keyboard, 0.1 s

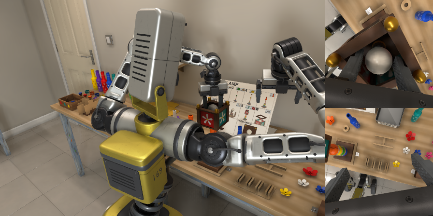R 358 374 773, 13 91 40, 96 0 -29, 110. L 169 477 948, 0 100 0, 100 0 5, 53. Base. Camera 770, -4 43 90, 99 10 0

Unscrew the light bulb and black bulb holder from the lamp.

L> x14
